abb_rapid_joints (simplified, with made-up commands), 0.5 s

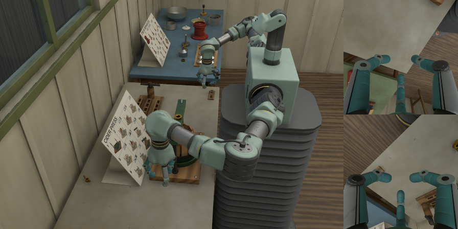R joints 45 91 -65 125 -126 88 169, 297 -452 889, -1 0 -100, 93 35 0, 43, tips 0 -30 132, 25 14 132, -25 15 133. L joints 128 74 -124 111 -115 109 -126, 399 428 1046, 0 0 -100, -57 -82 0, 53, tips 0 35 147, 30 -18 146, -30 -17 147. Torso joints 391. Base. Camera 222 1232 1926, 13 -79 -60, -99 -15 -2
T_ROB_R: MoveAbsJ [45.5,91.2,-65.0,125.0,-126.2,87.6,169.1], v10, fine, tool0;
T_ROB_R: g_MoveTo 42.9;
T_ROB_R: Set_thumb [0.0,-29.7,132.3];
T_ROB_R: Set_index [25.5,14.3,132.4];
T_ROB_R: Set_middle [-25.5,14.6,133.1];
T_ROB_L: MoveAbsJ [128.3,73.6,-123.8,111.1,-114.5,108.8,-125.6], v10, fine, tool0;
T_ROB_L: g_MoveTo 53.4;
T_ROB_L: Set_thumb [0.0,34.9,146.7];
T_ROB_L: Set_index [30.0,-17.6,146.4];
T_ROB_L: Set_middle [-29.9,-17.2,146.7];
Set_torso [390.7];
Set_base [0.0,0.0,0.0];

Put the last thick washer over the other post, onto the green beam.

T_ROB_R: MoveAbsJ [38.7,95.0,-73.3,103.6,-112.4,65.2,166.6], v300, fine, tool0;
T_ROB_R: g_MoveTo 42.7;
T_ROB_R: Set_index [25.0,13.6,132.4];
T_ROB_R: Set_middle [-25.5,14.4,133.0];
T_ROB_L: g_MoveTo 53.6;
T_ROB_L: Set_thumb [0.0,35.3,146.6];
T_ROB_L: Set_index [30.1,-17.5,146.4];
T_ROB_L: Set_middle [-30.0,-17.2,146.6];
Set_base [-0.1,0.2,0.0];
